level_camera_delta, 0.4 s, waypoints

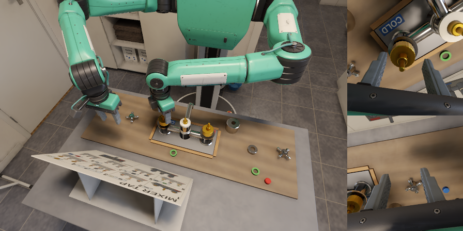R -250 556 404, 0 100 0, -95 0 30, 48. L -63 602 450, 0 100 0, 46 0 -89, 56. Base. Camera 730, -4 80 59, 100 4 0

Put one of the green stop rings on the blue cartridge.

R583542477 L563447482500455500500 B500500500
